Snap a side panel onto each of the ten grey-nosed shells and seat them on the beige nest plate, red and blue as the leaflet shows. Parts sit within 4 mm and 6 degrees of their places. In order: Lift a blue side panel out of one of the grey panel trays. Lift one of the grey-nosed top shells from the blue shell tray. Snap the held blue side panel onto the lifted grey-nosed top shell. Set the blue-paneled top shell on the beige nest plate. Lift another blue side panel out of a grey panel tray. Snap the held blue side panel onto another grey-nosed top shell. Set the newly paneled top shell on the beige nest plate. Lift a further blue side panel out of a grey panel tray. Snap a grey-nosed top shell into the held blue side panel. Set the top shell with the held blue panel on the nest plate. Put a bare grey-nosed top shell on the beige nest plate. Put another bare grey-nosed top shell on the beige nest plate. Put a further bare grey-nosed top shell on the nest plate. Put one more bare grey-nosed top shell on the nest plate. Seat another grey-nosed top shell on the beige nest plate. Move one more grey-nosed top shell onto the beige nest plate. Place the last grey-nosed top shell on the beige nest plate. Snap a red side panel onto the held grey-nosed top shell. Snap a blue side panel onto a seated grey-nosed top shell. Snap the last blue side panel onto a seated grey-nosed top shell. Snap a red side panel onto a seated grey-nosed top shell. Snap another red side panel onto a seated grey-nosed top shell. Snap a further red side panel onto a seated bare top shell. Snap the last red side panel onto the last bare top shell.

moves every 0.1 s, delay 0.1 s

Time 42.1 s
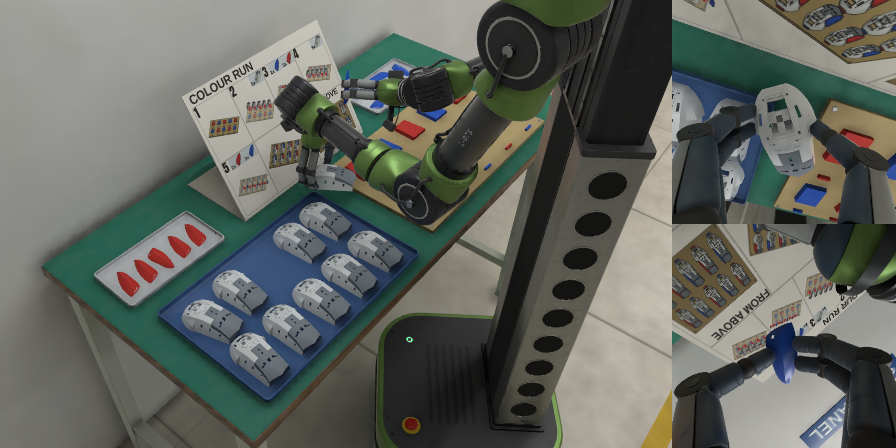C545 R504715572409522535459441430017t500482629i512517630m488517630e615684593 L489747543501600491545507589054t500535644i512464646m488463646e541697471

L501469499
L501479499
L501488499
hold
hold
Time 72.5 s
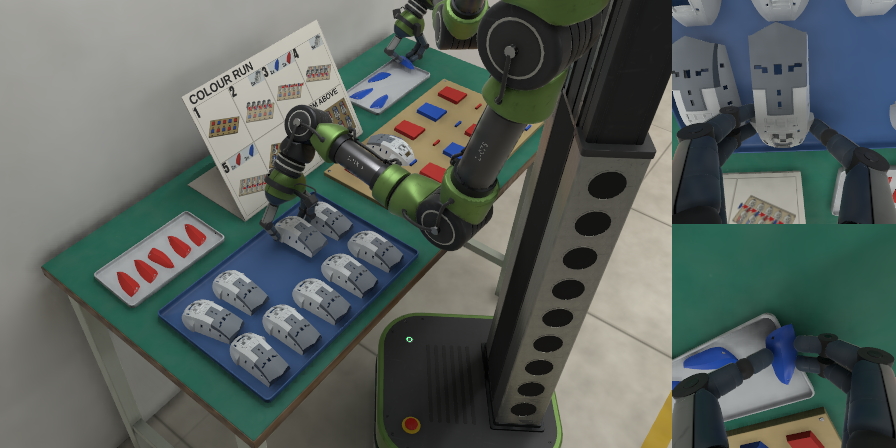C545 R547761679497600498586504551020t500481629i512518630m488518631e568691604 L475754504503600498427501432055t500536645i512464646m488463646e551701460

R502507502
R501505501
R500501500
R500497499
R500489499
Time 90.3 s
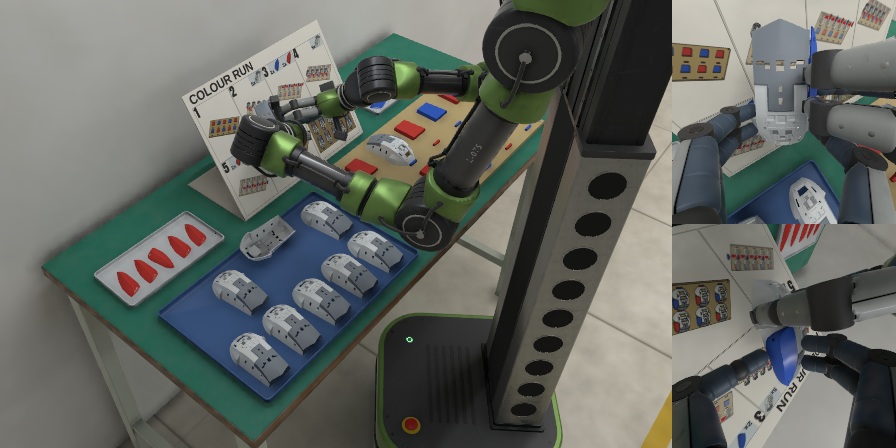C545 R470718548406533488485431430031t500476629i512525630m488524631e602697567 L467725540478565573596501529054t500535645i512464647m488464646e541699458

R523491508499503502500 Li500512498
R530488515496509505500
R534484525492516510500
R534481535489524515500
R531479543485531520500
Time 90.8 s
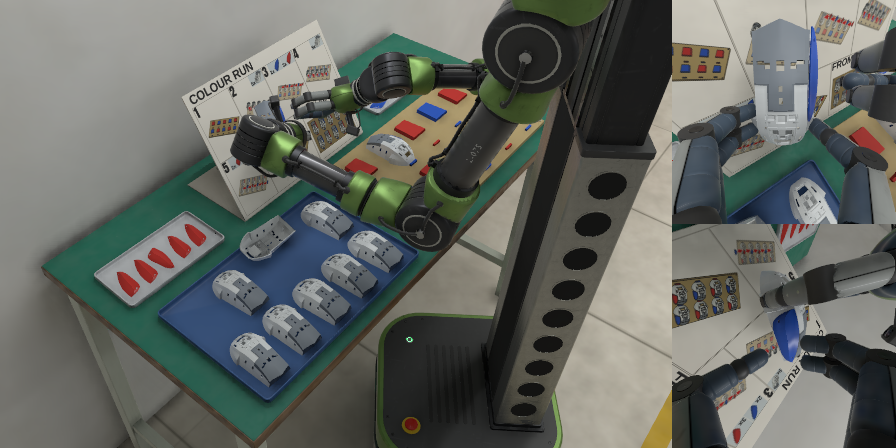C545 R479714554404527497482426435031t500476630i512524630m488523631e613692572 L467725540478565573596501529054t500536645i512464647m488464646e541699458

R527478549483536523500
R525478552482538525500
R524478553482540525500
R524478554481540525500
R523477554481541525500
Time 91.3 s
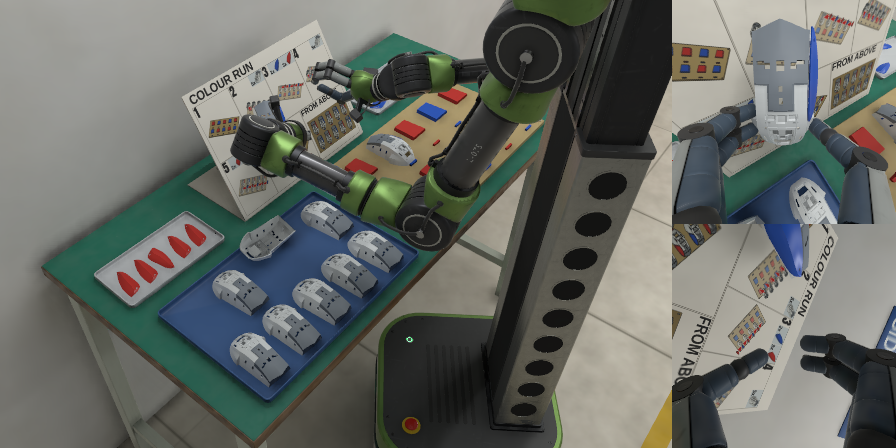C545 R489706574408503540482409464031t500476630i512524630m488523631e618688574 L467726540478565573596501529054t500536645i512464647m488464646e541699458

R523476554481541526500
R523476554481541526500
R522476554481541526500
R522476554481541525500i500500501
R521476555481541525500
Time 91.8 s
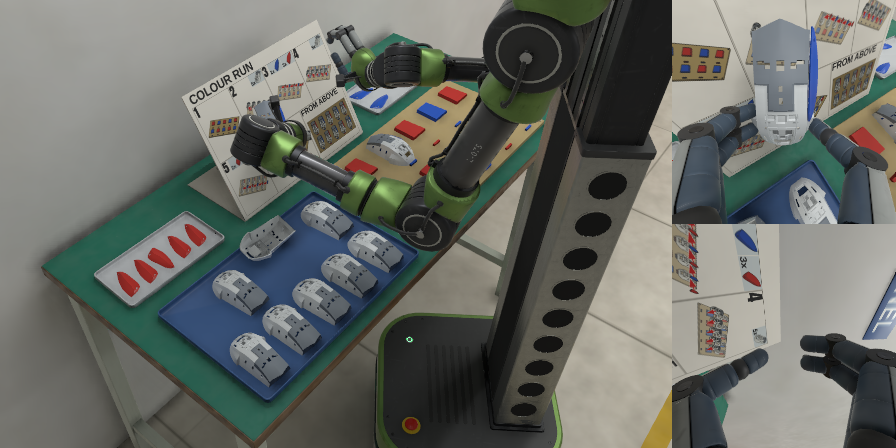C545 R497696597443494582504400495031t500476630i512524630m488523631e613693564 L467725540478565573596501529054t500536645i512464647m488464646e541699458

R521476555481540525500
R521476556481540525500
R521482554481540526500 L503500499499500500500
R520492551480539527500 L508501499498499499500
R519507547480538528500 L520504498495497498500
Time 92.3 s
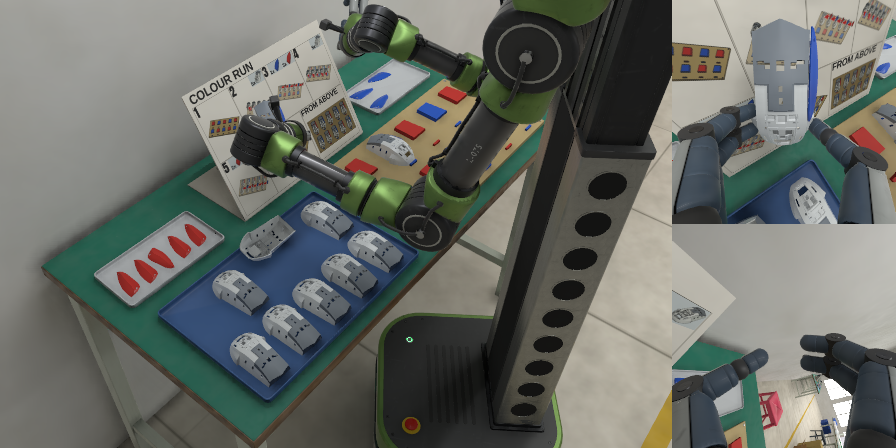C545 R506688619494508600538408510031t500476630i512524631m488523631e593700553 L467726539478565572596501529054t500536645i512464647m488464646e541699458

R518524542479537530500 L536507496491494496500
R518537538479536532500 L555510494487491493500
R518546535479536533500 L572514492483488491500
R518551533479535534500 L583516490480486489500
R518553533479535534500 L588518489478486489500
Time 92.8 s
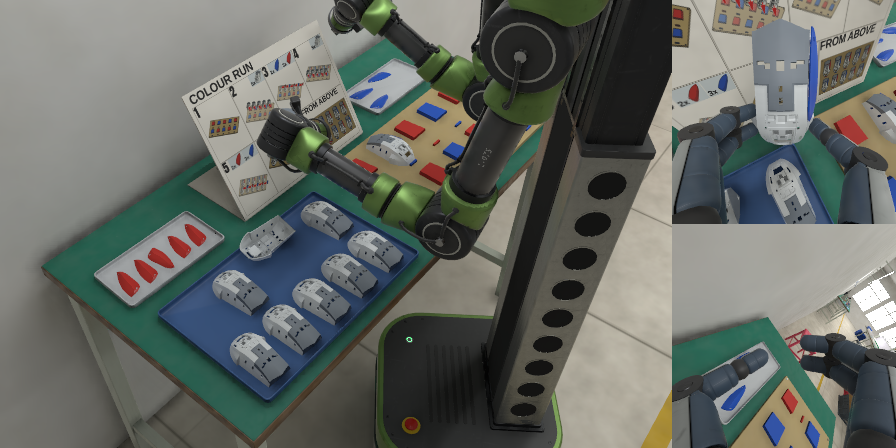C545 R513701635532542585575434504031t500476630i512524631m488523631e578703553 L485730538477577559592498539054t500536645i512464647m488464646e556703453

R518554533479535534500 L590518488477485488500
R518555533479535534500 L590518488477485488500
R518555533479535535500 L590519489478485488500
R519555533479534535500 L590519489478485488500
R520555533479534535500 L587519489479486488500
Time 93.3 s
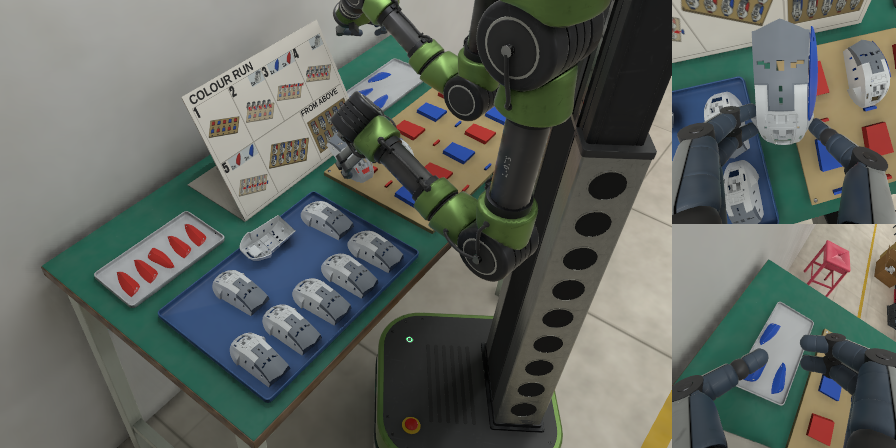C545 R520723648537579549593471477031t500476630i512524631m488523631e571703557 L519738534481594528582499557054t500535645i512464647m488465646e569703442

R521555533479534535500 L581517489480487489500
R521553532480534533500 L569515490483489490500
R520549530482531530500 L552511493487491492500
R517541524485526525500 L534507495491494494500t500489499m500510499
R513531518489520519500
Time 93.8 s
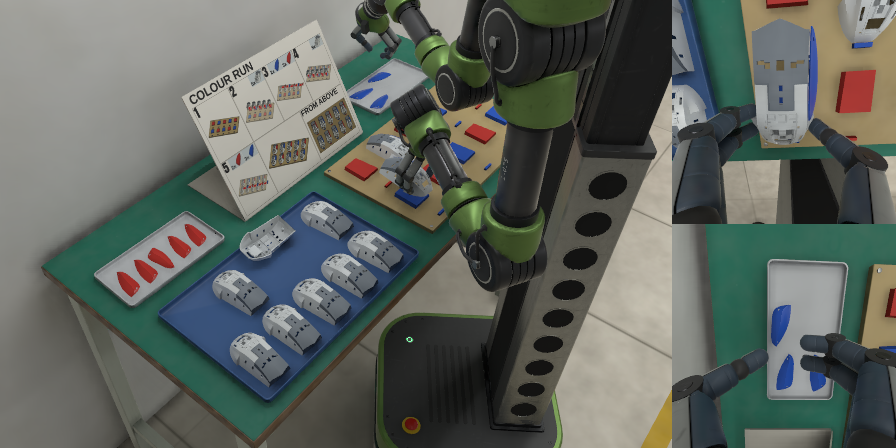C545 R526745660511599512581498441031t500476630i512524631m488523631e567703565 L547744531492600503572504569054t500535645i512464647m488465646e569702437

R508519511493513513500 L509501498i500511498
R505510505 Lt500488498
hold
Lt500489498i500509498m500508498
hold
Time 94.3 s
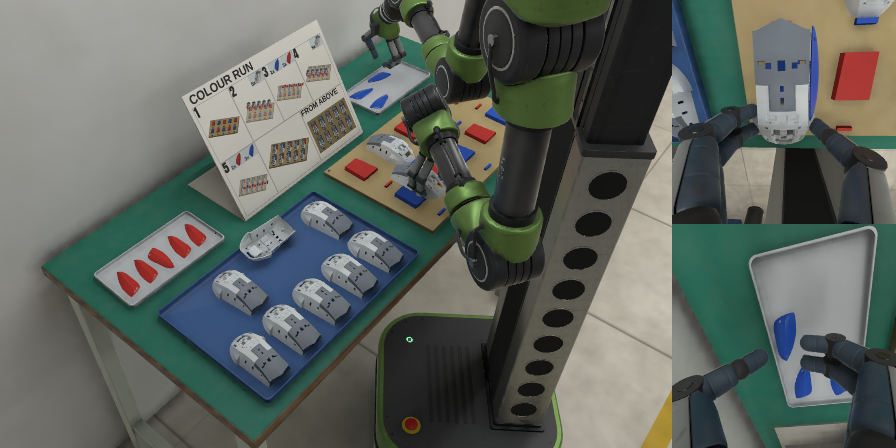C545 R529752663497600503571504430031t500476630i512524631m488523631e567703567 L551745530494600500571504571054t500536646i512465647m488465647e568703437

hold
Lm500508499
hold
Lt500488498i500511498m500509499
Lm500510499
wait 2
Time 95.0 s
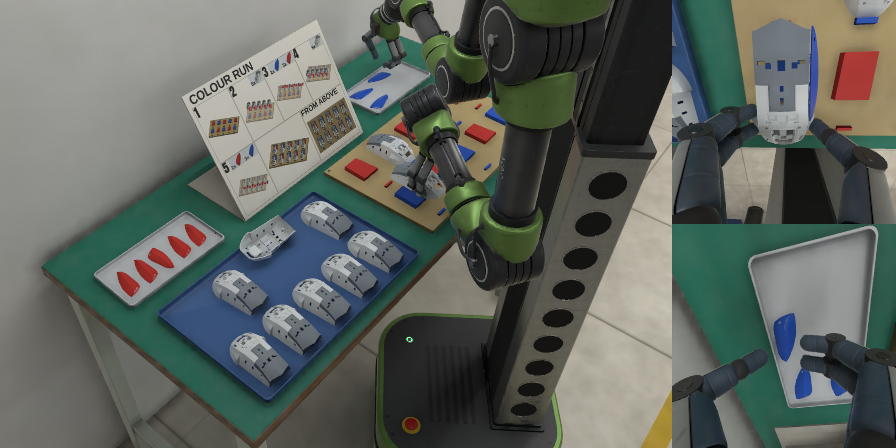C545 R529752664498600503571504430031t500476630i512524631m488523631e567703567 L551745530494600500571504570054t500536646i512464646m488465646e568703437

hold
L500500499
L500500498
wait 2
Lt500489498i500510498m500508498
hold
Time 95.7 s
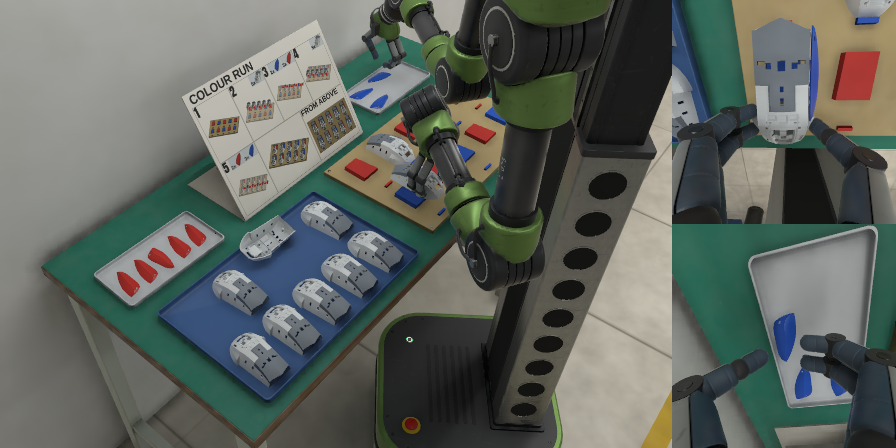C545 R529752663498600503571504430031t500476630i512524631m488523631e567703567 L550745530494600500571504570054t500536646i512464646m488465646e569702437

hold
R500504499t500505500i500491500m500491500 L500503499
R500509499i500489500m500490500 L500506499t500487498i500511499m500509499
R500518500t500505500i500494500m500495500 L500512498501500499500
R500523500499500500500t500505500i500495500m500495500 L500517497501500498500
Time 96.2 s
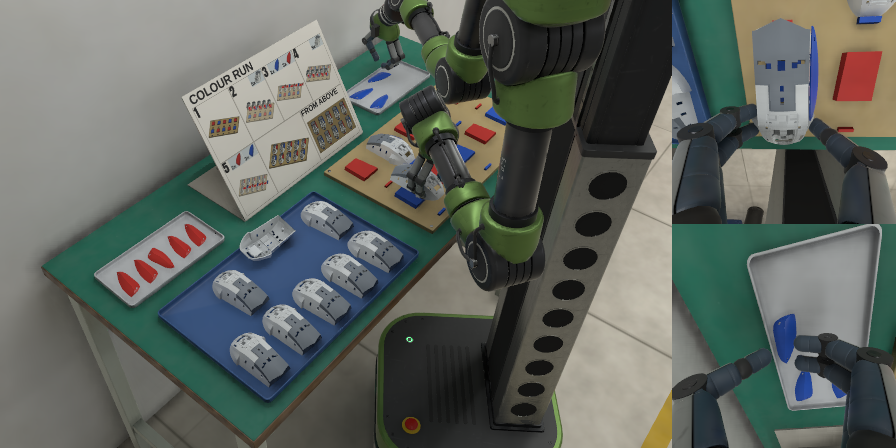C545 R529754664498600503571504430018t500480630i512516631m488516631e567703567 L550746530494600500571504570054t500536646i512464647m488465646e569702437

R501524500t500505500 L500522497501499497500
R501520499t500502499i500497499m500497499 L500523497
R501514499t500503500m500499500 L500521498500500498500t500489498i500511498
R501509499 L500516498
R502505498 L500511499
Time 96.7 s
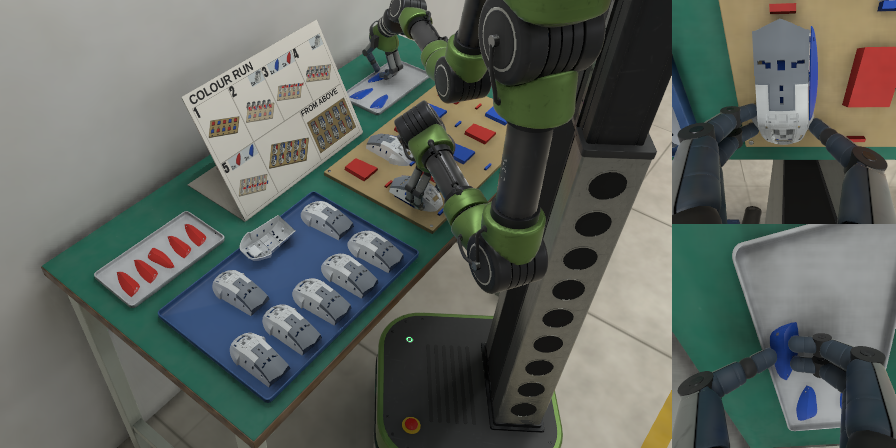C545 R529762664498600502571503430010t500485630i512513630m488513631e567702568 L550755529498600500571502571054t500536646i512464647m488465646e569702436

R503502497 L500507499
R505501494
R508501492t500499500
R510501490
R510501489
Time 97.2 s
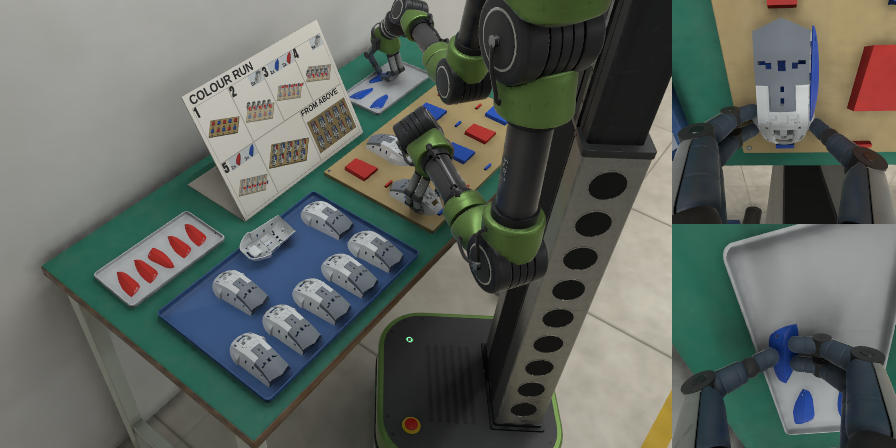C545 R530763662497600502571503430010t500486629i512513630m488513631e568703566 L550756529498600500571501571054t500536646i512465646m488465646e569702436

R509500491
R507500493
hold
hold
Rm500500499
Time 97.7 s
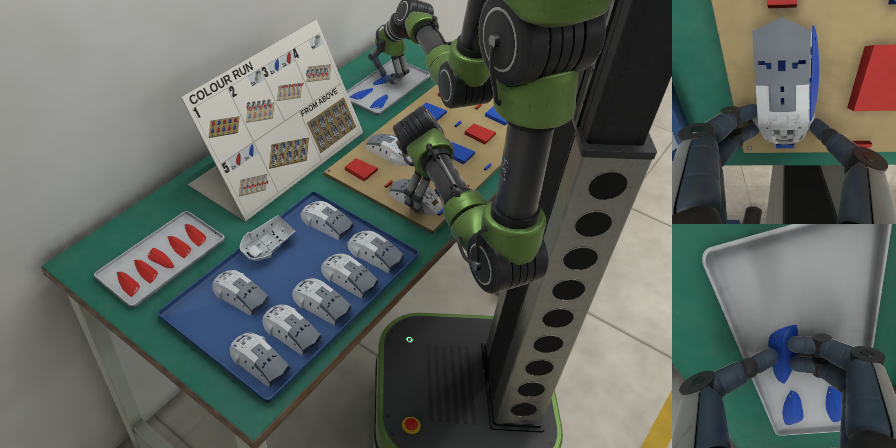C545 R533763660498600502571503430010t500486629i512513630m488513631e569703563 L550756529498600500571501571054t500536646i512465646m488466646e569702436

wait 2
Rt500491500i500509500m500509500 Lt500494499i500505499m500504499
R501499498500501500500t500489501m500509501 Lt500499500i500500501m500500501
R500496499500502500500t500491500 Lt500501500i500498500m500498500
R500493499500504500500t500498500 L501499499t500503500i500497500m500497500
R499494499501507500500 L501495499t500504500i500496500m500496500
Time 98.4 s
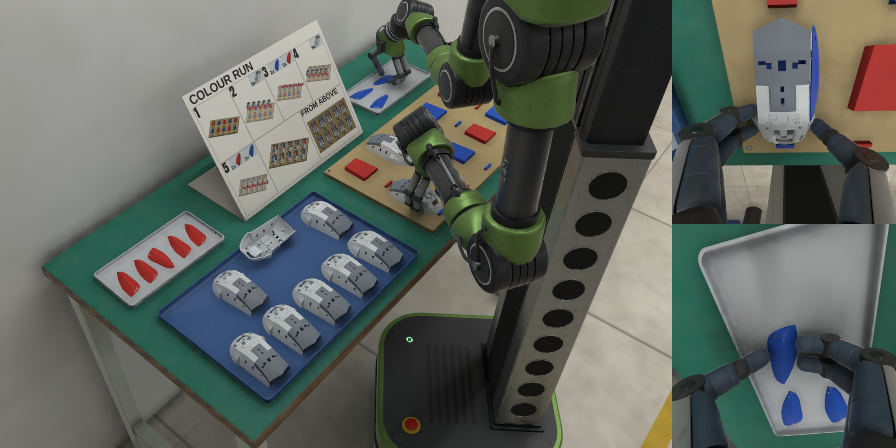C545 R533763660498600502570503429028t500476630i512521630m488521631e569703563 L550756529498600500571501571057t500538646i512463647m488464647e569702436

R499497499501509500500 L500487499t500505500i500495500m500495500
R499502499500508500500 L499475498500501501500
R500505499500507500500 L497464496500504502500t500502500
R500506499 L492461490500512507500
R501505499 L486463482500521511500
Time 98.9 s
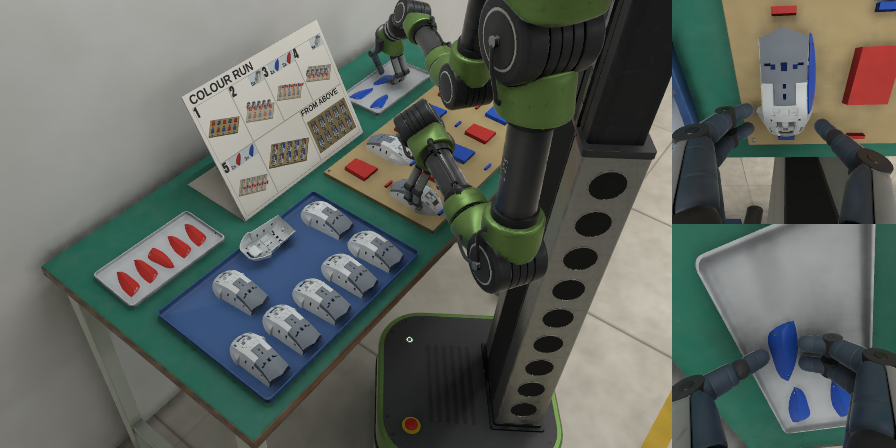C545 R532763660498600502563503422027t500477630i512521630m488521631e569703562 L549749529496600500572502569067t500543646i512459647m488459646e569702436

L478473472500532517500
R501501499 L471482464500541522500
L466490459499547526500
L464494457499550528500
L463495456499552529500
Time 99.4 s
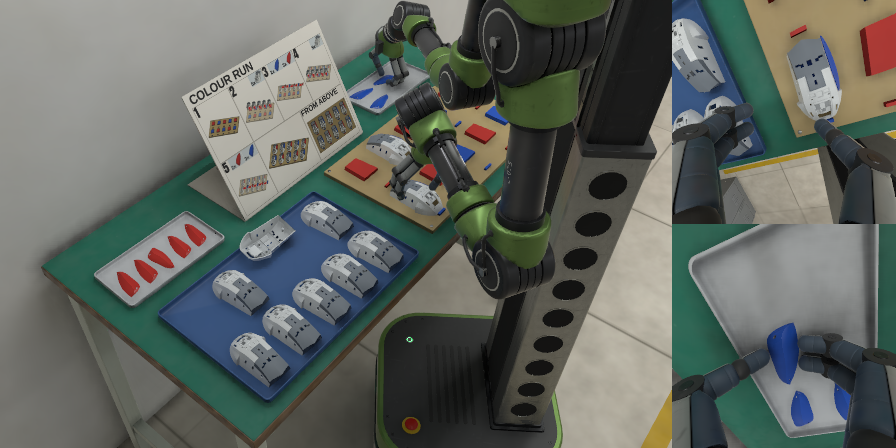C545 R532763660498600503562503421027t500477629i512521630m488521631e569703562 L539740517472596508593524529067t500543646i512458647m488459646e573701430

L463496455498552529500
L462496454498553528500
L461497453497553527500
L459499453495553523500
Rt500501500 L458500452491552518500
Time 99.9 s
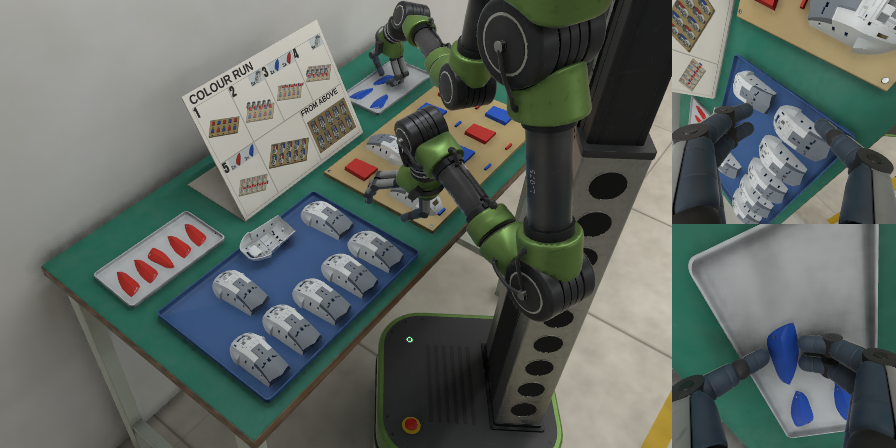C545 R533763660498600503562503421027t500477629i512521630m488521631e569703562 L523738501454582535575557467067t500543646i512458647m488459646e588696418

L455503451486552512500
L453505450481552507500
L450507448476553504500
Rt500500501 L448508446473553502500
L447508445471553501500
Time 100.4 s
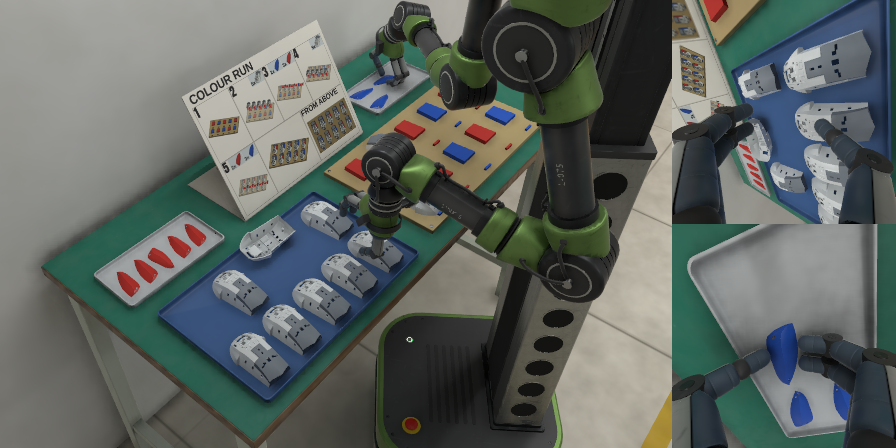C545 R533764660498600502562503421026t500478629i512521630m488522631e569703562 L506739482473584546525552418067t500543646i512458647m488459646e592699435

L446508445471554501500
L447507446471554501500
Rt500499501 L447507446471554501500
L449507449472551501500
Rt500498501 L453507453474547501500
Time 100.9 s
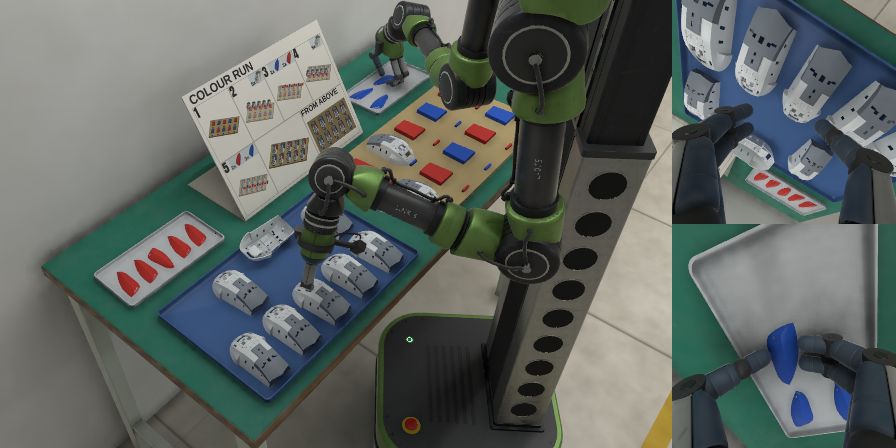C545 R533763660498600503562503421026t500478629i512521630m488522631e569703562 L487742461498597523459520411067t500543646i512458647m488459646e575702445

L462505462479538501500
L472504472484529502500
L483502483490518502500
hold
Rt500498501
